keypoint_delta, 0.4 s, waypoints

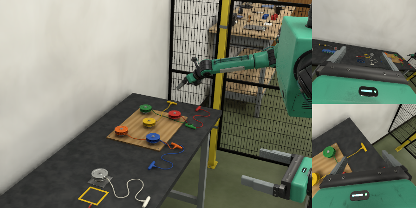R 188 860 2102, -45 71 54, 77 0 64, 110. L 242 517 767, -84 7 54, 53 -7 84, 110. Base. Camera 1020, 1 42 91, 100 -2 0

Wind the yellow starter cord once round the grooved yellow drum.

R519479476501500500501500500 L501500500499500499499500499 B500500500
